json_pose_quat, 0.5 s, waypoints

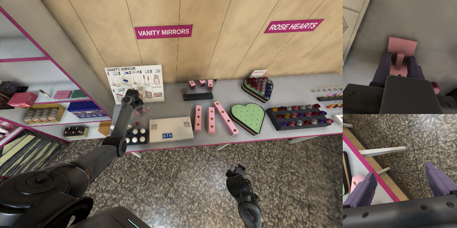R 410 -269 120, 43 -27 -86, -89 5 -46, 94. L 517 500 18, 0 0 -100, -52 -85 0, 34. Base. Head 29 61. Camera 217 32 836, 43 24 -87, 49 -87 0
{"right": {"position": [0.410, -0.269, 0.120], "rotation": [0.072, -0.641, 0.721, -0.253], "gripper": 0.094}, "left": {"position": [0.517, 0.500, 0.018], "rotation": [0.001, 0.962, -0.272, 0.001], "gripper": 0.034}, "base": [0.000, 0.000, 0.000], "head": [0.513, 1.061]}

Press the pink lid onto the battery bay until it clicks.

{"left": {"position": [0.517, 0.500, 0.019], "rotation": [0.002, 0.962, -0.272, 0.001], "gripper": 0.000}}
